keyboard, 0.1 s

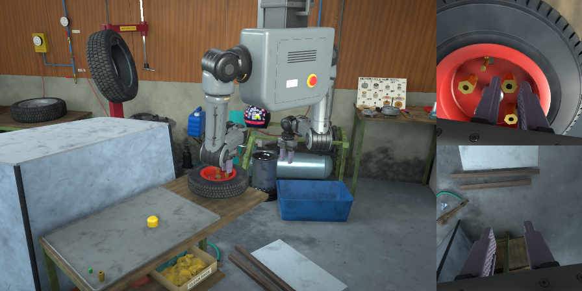R 363 724 1699, 0 100 1, 68 1 -74, 40. L 38 702 1533, 0 100 1, 56 0 -83, 26. Base. Camera 837, 0 35 94, 100 1 0

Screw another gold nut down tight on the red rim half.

L> q12
